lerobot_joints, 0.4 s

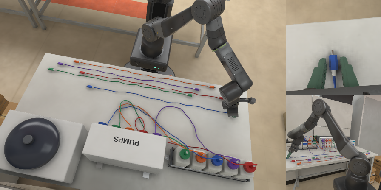R joints -51 46 69 27 45 -57, 465 515 19, -1 50 -87, 100 2 0, 24. Torso joints 347. Base. Camera 967 61 972, -46 -4 -89, -20 98 6
{"j1.pos": -50.6, "j2.pos": 46.5, "j3.pos": 68.7, "j4.pos": 27.3, "j5.pos": 44.6, "j6.pos": -56.8, "grip.pos": 22, "t1.pos": 347.2, "forward.pos": 0.0, "left.pos": 0.0, "turn_left.pos": 0.0}

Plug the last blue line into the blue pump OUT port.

{"j1.pos": -50.7, "j2.pos": 46.7, "j3.pos": 68.5, "j4.pos": 27.3, "j5.pos": 44.6, "j6.pos": -56.7, "grip.pos": 0, "t1.pos": 347.2, "forward.pos": 0.2, "left.pos": 0.0, "turn_left.pos": 0.0}
